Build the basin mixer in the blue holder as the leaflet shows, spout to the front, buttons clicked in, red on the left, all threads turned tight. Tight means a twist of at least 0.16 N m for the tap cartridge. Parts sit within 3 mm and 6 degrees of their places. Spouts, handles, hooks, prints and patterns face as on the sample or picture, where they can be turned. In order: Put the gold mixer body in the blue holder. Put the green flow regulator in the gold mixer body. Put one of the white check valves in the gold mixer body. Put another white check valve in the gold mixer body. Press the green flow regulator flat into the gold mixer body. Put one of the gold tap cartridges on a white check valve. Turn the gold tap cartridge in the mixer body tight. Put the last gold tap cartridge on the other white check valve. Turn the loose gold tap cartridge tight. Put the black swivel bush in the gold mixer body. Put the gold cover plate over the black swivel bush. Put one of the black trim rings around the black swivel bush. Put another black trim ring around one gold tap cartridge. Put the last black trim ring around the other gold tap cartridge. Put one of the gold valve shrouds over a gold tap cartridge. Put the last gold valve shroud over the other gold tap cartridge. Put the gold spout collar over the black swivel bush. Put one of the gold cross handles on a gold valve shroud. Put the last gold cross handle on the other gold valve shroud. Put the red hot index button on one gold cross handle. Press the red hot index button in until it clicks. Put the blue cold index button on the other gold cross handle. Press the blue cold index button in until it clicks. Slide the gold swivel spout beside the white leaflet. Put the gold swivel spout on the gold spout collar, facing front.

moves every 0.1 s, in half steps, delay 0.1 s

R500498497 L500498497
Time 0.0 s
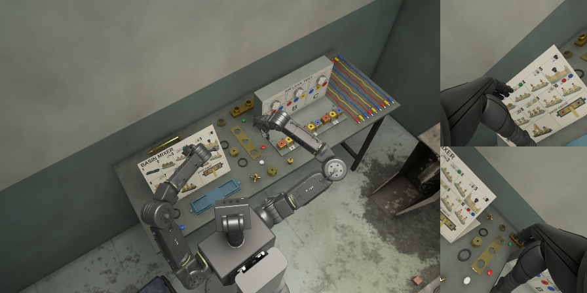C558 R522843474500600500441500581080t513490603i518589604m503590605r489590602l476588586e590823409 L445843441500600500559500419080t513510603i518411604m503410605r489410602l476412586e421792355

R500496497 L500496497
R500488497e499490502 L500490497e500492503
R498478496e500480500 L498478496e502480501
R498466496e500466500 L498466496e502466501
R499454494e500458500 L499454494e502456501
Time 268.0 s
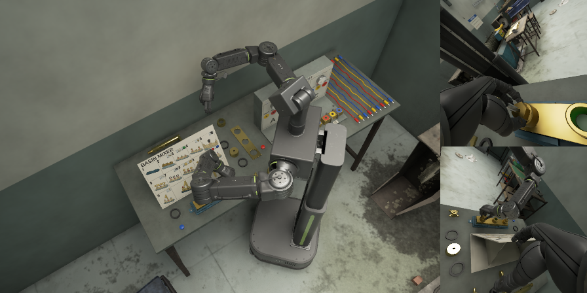C558 R461842515500600500476500403070t512498605i520580605m505580605r492534556l482533549e534808562 L479908440500600500406500535018t513480604i525449605m506449604r492464547l482465543e458822392

L498498493500516500500t507457477i490523488m501515492
Lt507456474i490525486m502514491
hold
Lt508457475
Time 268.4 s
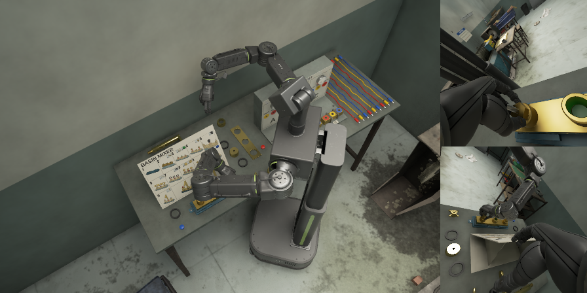C558 R461842514500600500476500403070t512498605i520580605m505580605r492534556l482533549e533808562 L479908440501600500414500551017t513479604i521447605m500452603r492464547l482465543e458822394

L502498497500500500500
hold
hold
hold
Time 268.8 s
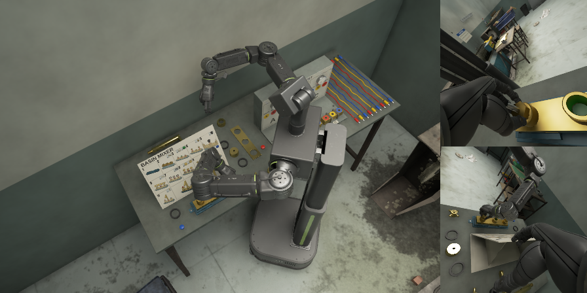C558 R461842515500600500476500403070t512498605i520580605m505580605r492534556l482533549e534808562 L479908440501600500414501551017t514479604i522447605m502452604r492464547l482465543e459822394

L502498497500500500500t505458476i494528485m502515491
hold
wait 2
L502498497500500500500
hold
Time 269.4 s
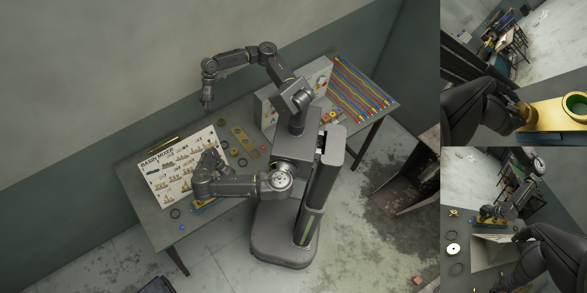C558 R461842515500600500476500403070t512498605i520580605m505580605r492534556l482533549e534808562 L479908440502600500415502552017t514479604i521446605m502452604r492464547l482465543e459822395

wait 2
Lt504458476
Lt501474490i497517493m502510495
Lt500497500i500502500m500501500
Lt500501500i500499500m500499500
Lt500501500i499498500m499498500
L501500498t500501499i499498499m499498499
Lt500501499i500497500m499497500
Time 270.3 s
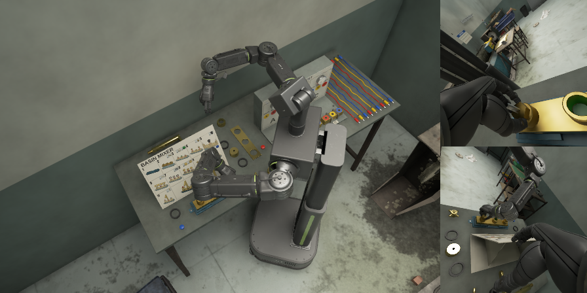C558 R461842514500600500476500403070t512498605i520580605m505580605r492534556l482533549e534808562 L479908440502600500415502552022t514482604i521445606m502450604r492464547l482465543e459822395

Lt500505500i500493500m500491501r500500501l500501502
Lt499508500i500490500m502486501r500502505l500501504
Lt499506501i499492500m502487501r500501504
Lt499502501m503492501r500501506
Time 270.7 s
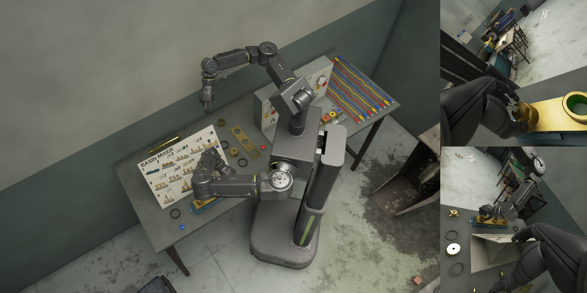C558 R461842514500600500476500403070t512498605i520580605m505580605r492534556l482533549e534808562 L479908440502600500415501552037t514488604i521436605m502439605r492465550l482466545e459822395

Lt499500500l501502503
Lr500501504l501501503
Lr500500502
hold
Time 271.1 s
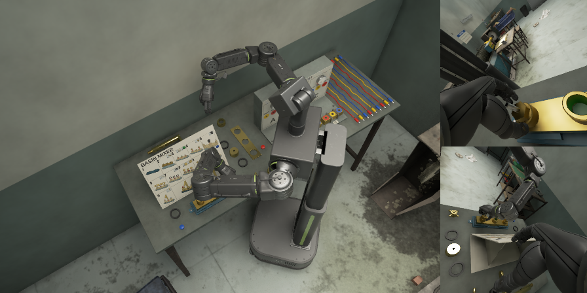C558 R461842514500600500476500403070t512498605i520580605m505580605r492534556l482533549e534808562 L479908440502600500414501552042t513488604i520434605m505434606r492466555l482468549e459822395

Ll500500501
L502498494500498503500e499492502
L501498493499490504500e498488496
L502498494500476503500
L501500496499464502500
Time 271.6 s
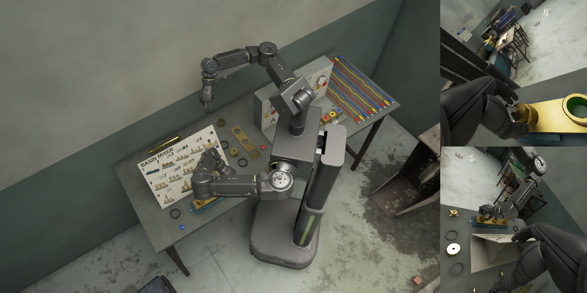C558 R461842514500600500476500403070t512498605i520580605m505580605r492534556l482533549e534808562 L479908440500600500414500550042t513489604i520434605m505434606r492466555l482468550e458821395

L502500497500456500500e498502473
L501500498500454500500
L501498498500454500500
L501498498500454500500
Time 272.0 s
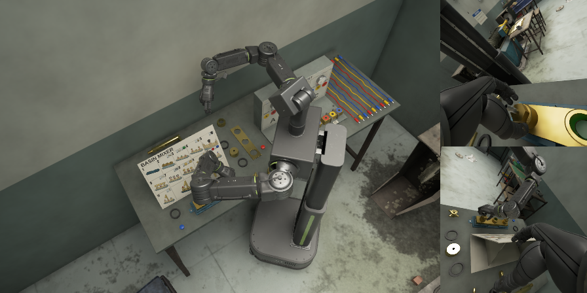C558 R461842514500600500476500403070t512498605i520580605m505580605r492534556l482533549e534808562 L479908440500600499404500529042t513489604i520434605m505434606r492466555l482468550e458821390

L501498498500454500500
L501498498502454501500
L501500498502456501500e502498466
L501500498502456501500
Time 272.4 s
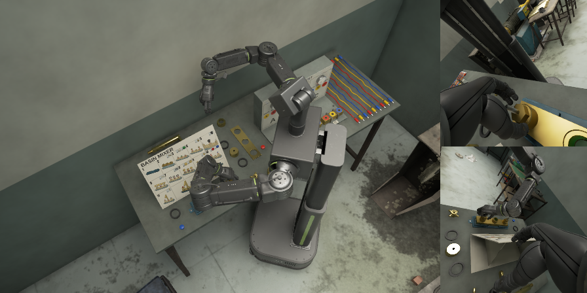C558 R461842514500600500476500403070t512498605i520580605m505580605r492534556l482533549e534808562 L479908440500600499400500498042t513489604i520434605m505434606r492466555l482468550e458821384

L501500498501456498500
L501498498501454498500
L501498498501454498500e505496465
L503498500500454500500
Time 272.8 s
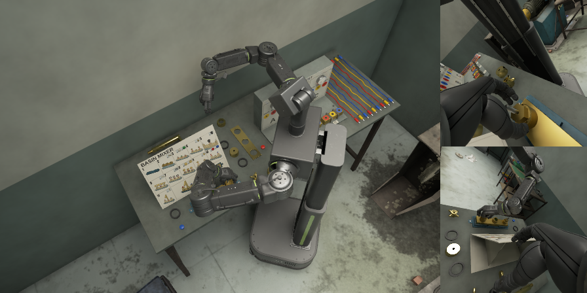C558 R461842514500600500476500403070t512498605i520580605m505580605r492534556l482533549e534808562 L479908440500600500404500472042t513489604i520434605m505434606r492466555l482468550e459821377

L501500498500454500500
L501500498500454500500
L501500498502454501500
L501498498502454501500
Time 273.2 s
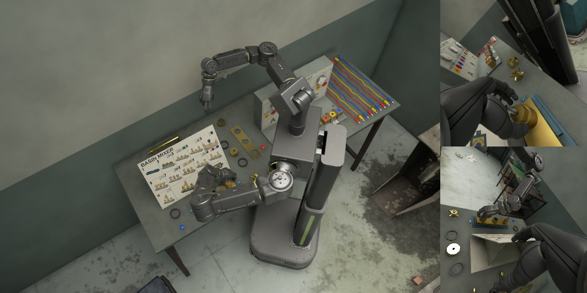C558 R461842514500600500476500403070t512498605i520580605m505580605r492534556l482533549e534808562 L479908440500600499414500450042t513489604i520434605m505434606r492466555l482468550e460820372

L504498498500454500500e509502466
L501498498500456500500e512508463
L501500498500456500500e512512466
L501500498502454501500e511506470
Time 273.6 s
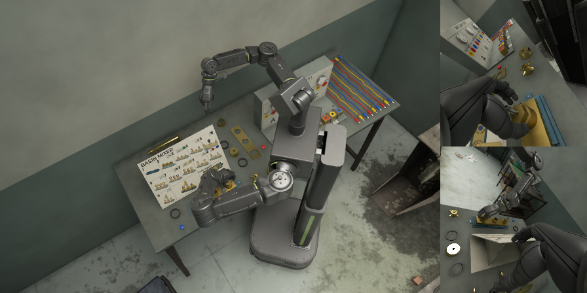C558 R461842514500600500476500403070t512498605i520580605m505580605r492534556l482533549e534808562 L479908440500600499433500426042t513489604i520434605m505434606r492466555l482468550e461820366

L501500498500454500500e508500473
L503498500500454500500e509502476
L503498500500454500500e511510473
L503498500500454500500
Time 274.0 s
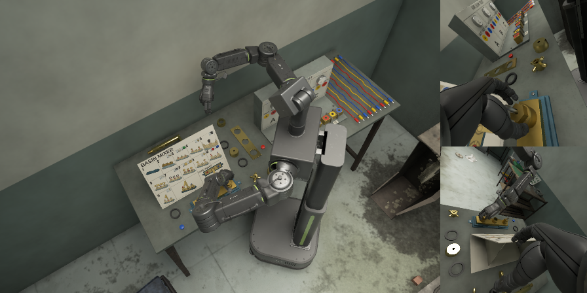C558 R461842514500600500476500403070t512498605i520580605m505580605r492534556l482533549e534808562 L479908440500600499455499411042t513489604i520434605m505434606r492466555l482468550e463820362

L503498500500454500500
L502498501502460501500
L501500498
hold
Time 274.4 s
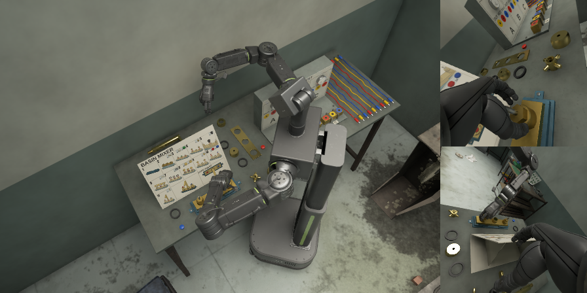C558 R461842514500600500476500403070t512498605i520580605m505580605r492534556l482533549e534808562 L479908440500600499479500402042t513489604i520434605m505434606r492466555l482468550e466824356

hold
hold
Lt500498501i500502500m500503500
Lt500495501i500505500m500505500
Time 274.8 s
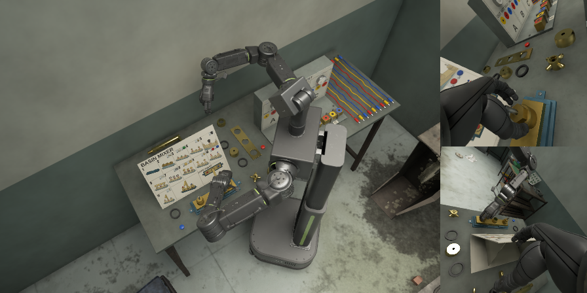C558 R461842514500600500476500403070t512498605i520580605m505580605r492534556l482533549e533808562 L479908440500600500482500402042t513488604i520434605m505434606r492466555l482468550e467826354

Lt500495500i500505500m500506500
Lt500495500i500505500m500506500
Lt500495500i500506500m500506500
Lt500495500i500506500m500506500
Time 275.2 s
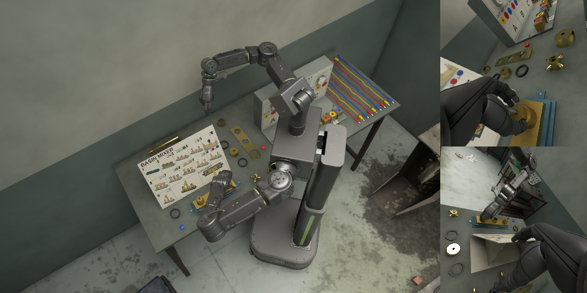C558 R461842514500600500476500403070t512498605i520580605m505580605r492534556l482533549e534808562 L479908440500600500482500402030t513483605i520439606m505441606r492466555l482468550e467826354

Lt500499500i500506500m500506500
Li500506500m500501500
Lt500500499i500506499
Lt500490498i499504499m500505498
Lt503471491i498512496m500514494r500500498l500499499
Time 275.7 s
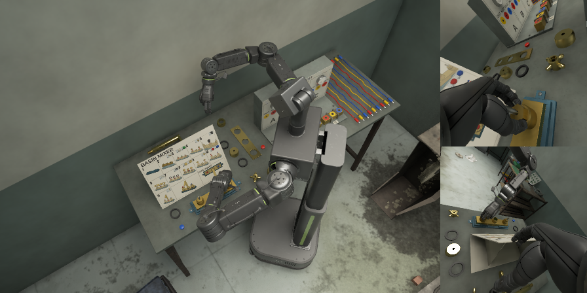C558 R461842514500600500476500403070t512498605i520580605m505580605r492534556l482533549e534808562 L479908440500600500481500402025t513483605i520446606m505444606r492466555l482468550e467826354

Lt505457479i497520491m499522489l501500498
Lt507453474i496523489m499524487r500500497
Lt507454473i495524488m498525486l501500498
Li493523489r500500498l500500498
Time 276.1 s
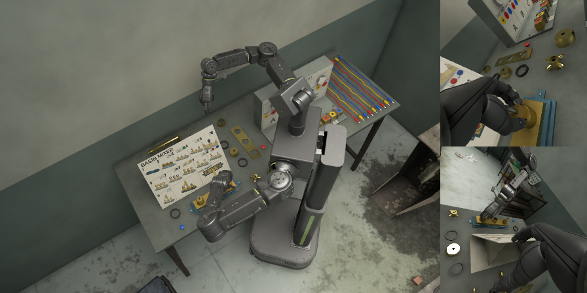C558 R461842514500600500476500403070t512498605i520580605m505580605r492534556l482533549e534808562 L479908440500600500482500402018t512479604i524450604m506445605r492466553l483467548e467826354

Li493518491m499526485r500500498l500500498
Li494519491r500500498l500500498
hold
L497498500500498500500t510455473i496521490r500500498l500499498
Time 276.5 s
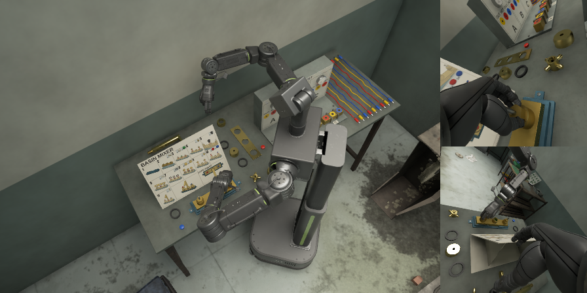C558 R461842514500600500476500403070t512498605i520580605m505580605r492534556l482533549e533808562 L479908440500600500481500402018t510478604i520449605m504445606r492466551l482467546e467826354

hold
hold
L500498500500514500500r500499498l500499499
L500498500500530500500e479470532
L500498500499542502500e480474535
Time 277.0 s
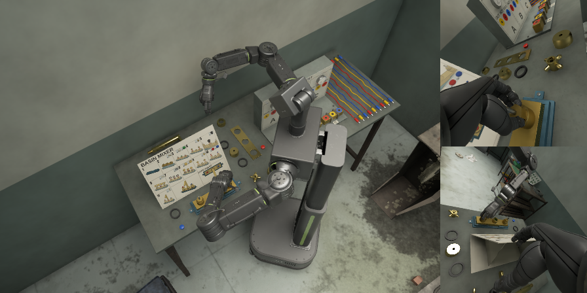C558 R461842514500600500476500403070t512498605i520580605m505580605r492534556l482533549e533808561 L479908440500600500477500403018t511478604i521450605m504445606r492466548l482466544e467825355

L500500500499546502500e487490526
L502498501500546500500e497514513
L503498500500548500500t505456473i495522488m500524486r499499499l500499499
L504498498501548498500
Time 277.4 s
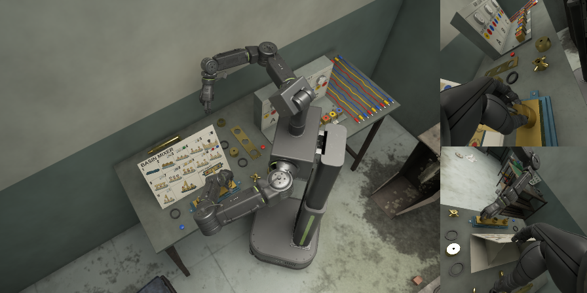C558 R461842514500600500476500403070t512498605i520580605m505580605r492534556l482533549e534808562 L479908440500600499453499412017t517478604i521449605m504448605r492465547l482465543e464823359

L504498498500548500500t500461480i496519491m500519490
L504498498500548500500t496467485i496517493m500516492r500499500
L504498498500546500500t495465484i496518493
L505498497500548500500t494461480i496520491m499518490e492508529
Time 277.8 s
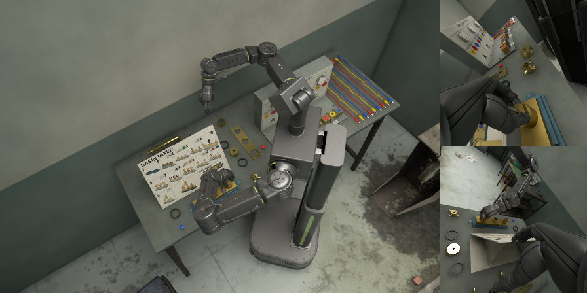C558 R461842514500600500476500403070t512498605i520580605m505580605r492534556l482533549e534808562 L479908440500600499430500429017t522478604i519448605m504449605r491464547l482465542e464826362

L501498498500548500500t495458476i498523489m501519489
L503498500500548500500t495457474i497523488m502520487
L503498500500548500500t494458475i494522489m502521487
L504498498500548500500t492459475e490500538
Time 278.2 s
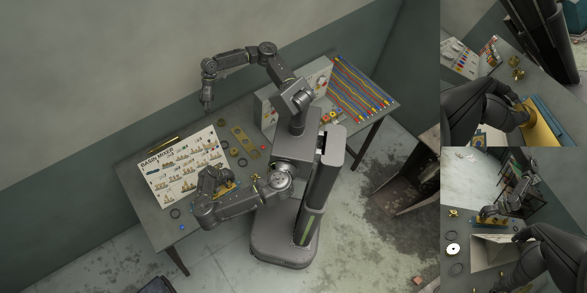C558 R461842514500600500476500403070t512498605i520580605m505580605r492534556l482533549e534808562 L479908440501600500413500451014t524476604i520449605m503449605r491464547l482464542e463828366

L502498497499546502500
L502498497499536502500t489459474
L501498498499528502500
L501498498499520502500
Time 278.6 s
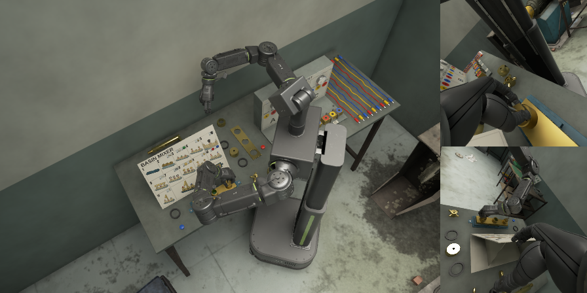C558 R461842514500600500476500403070t512498605i520580605m505580605r492534556l482533549e534808562 L479908440500600500404500472013t525475603i519449605m503450605r491464547l482464542e461828372

L502498497500498500500
hold
hold
hold
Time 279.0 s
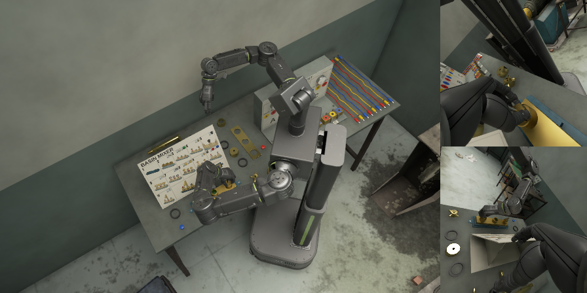C558 R461842514500600500476500403070t512498605i520580605m505580605r492534556l482533549e534808562 L479908440501600501403501474013t525475603i519449605m503450605r491464547l482464542e461829372

hold
R482498501500506500500t500501500i500499500m500498500l501499501 Lt493462479i497520491m501520488
R460498502500512500500t500507500i500493500m500493500 Lt493483495i499509497m501508496
R435498504500524500500t500511500i500488500m500488500 Lt500501500i499499500m500499500
R424500506500536500500t500511500m500493500 Li496498500
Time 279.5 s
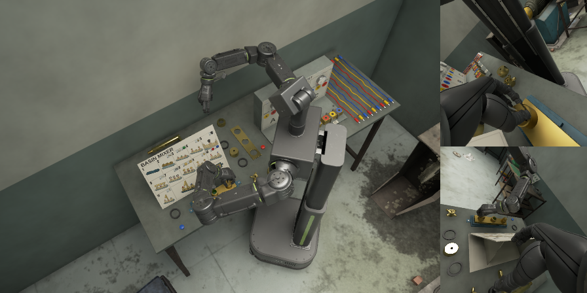C558 R458842515500600500473500404066t512500605i520578605m505578605r492534556l482533550e532808561 L479908440501600501404501473013t525476603i523449605m503450605r491464547l482464542e461829372

R419498505502544501500t500504500i500496500m500495500 Lt499501499i499498500m500497500
R421498506502546501500t500503500i500498500m500498500 L501496498t499501500i499498500m500498500
R424500506502548501500t501510499i500494499m500494499r500500499l500500499e462486477 L501480498t498504500i499495500m500495500
R424504506500548503500t501500500i500499500m500499500r500501500l500501500 L500458497t493509501i500490500m501489500r500500503l500501501
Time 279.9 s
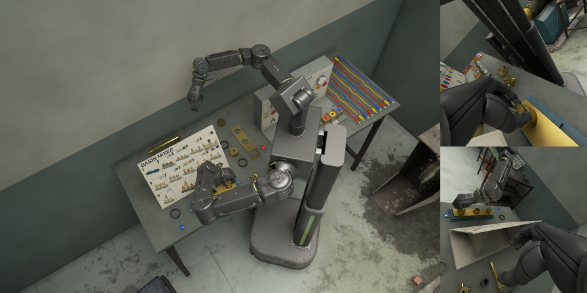C558 R445842516501600500452501412048t512509605i520569605m505570605r492533556l482532550e524808557 L479908440500600500403501474019t525478603i520446605m503447605r491464547l482464542e461828372

R427514505500548503500t501509499i500495500m500495499r500500499l500500499 L489434481500496500500t489515501i500486500m501485500r500502505l501502504
R429528505500546503500t500497500i500503500m500502500r500501500l500500501 L477420461500490500500t491516501i501483500m502483500r500503505l501503504e505448445
R445554505502542501500i500502500r500499500 L458428431500482500500t494513500i500486500m501486500r500502504l500501505e517450421
R460576502502534501500r500500501 L446448408500472500500m501491500r500500503e531458404
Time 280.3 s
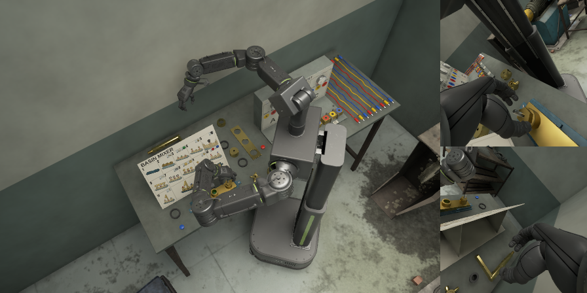C558 R432844517501600500430500429037t513515604i520565605m505566605r492534555l482533550e518806553 L477899437500600500404500472047t516491605i520432605m504432605r492466551l482467546e461823367

R480592499502522501500 L435472392500466500500t498503500r500500503
R493598499 L431486388499462502500l500500501
R501602498l500500499 L429494387497460500500l501500501
R503602500r500500499 L431498388497460500500
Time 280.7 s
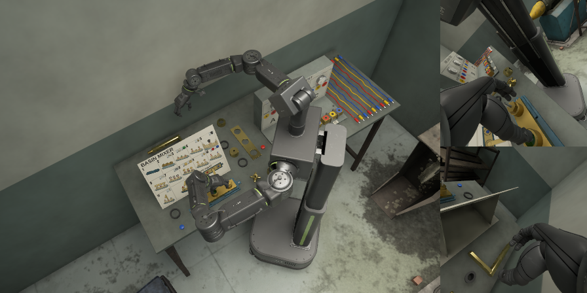C558 R426856518501600500420501440044t513511604i520568605m505568605r492534556l482533551e516811552 L468892423500600501410500457062t513499605i520424605m505423605r492466555l482467549e468817350

R503602500 L432498389497462500500e548492436
R503600500 L436498395499468502500l500500501e539490452
R504600501 L448498412499476502500
R504602501e491550483 L460500435499486502500
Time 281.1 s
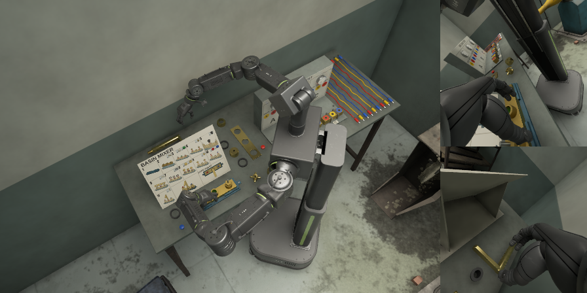C558 R426876518501600500419500441044t513511604i520568605m505568605r492534555l482533550e515819550 L455891402500600500423500436063t513499605i520423605m505423605r492466555l482467549e477816337

R503600500e489548478 L476498463
R503600500e486550473
R502600501e487554469
R504598501e488556467
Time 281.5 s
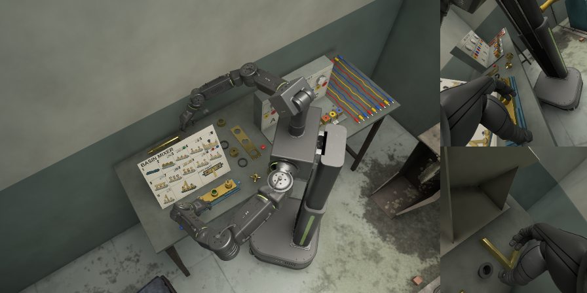C558 R426894517501600500420501441044t513511604i520568605m505568605r492534555l482533550e513828547 L449892393500600500428499431063t513499605i520423605m505423605r492466555l482467550e480816334

R504586501e488552467
R504570501e491544470
R503542500
R503520500
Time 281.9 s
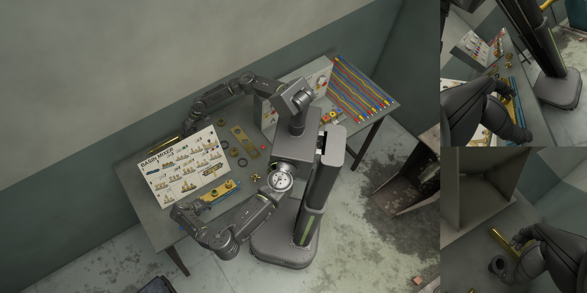C558 R426908518501600500420501441044t513511604i520568605m505568605r492534555l482533550e512837542 L449892393499600499427499431063t513499605i520423605m505423605r492466555l482467550e480816334

hold
hold
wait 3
R502496501
hold
